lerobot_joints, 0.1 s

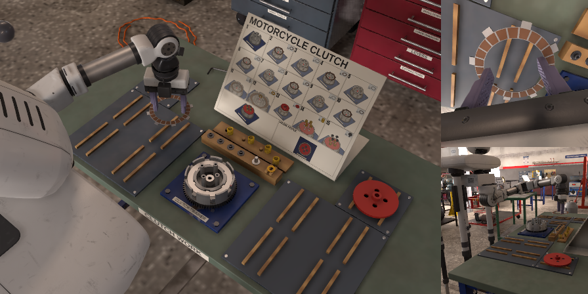R joints -76 98 79 100 81 99 123, 696 219 91, 0 1 -100, 54 -84 0, 67. Torso joints 573. Base. Camera 34 -474 1026, 51 40 -76, 62 -79 0
{"j1.pos": -76.1, "j2.pos": 97.8, "j3.pos": 79.5, "j4.pos": 99.7, "j5.pos": 80.8, "j6.pos": 99.0, "j7.pos": 122.6, "grip.pos": 60, "t1.pos": 573.0, "forward.pos": 0.0, "left.pos": 0.0, "turn_left.pos": 0.0}

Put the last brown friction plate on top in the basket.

{"j1.pos": -76.2, "j2.pos": 101.3, "j3.pos": 79.2, "j4.pos": 107.4, "j5.pos": 76.0, "j6.pos": 97.1, "j7.pos": 115.9, "grip.pos": 64, "t1.pos": 573.9, "forward.pos": 0.0, "left.pos": -0.1, "turn_left.pos": 0.0}
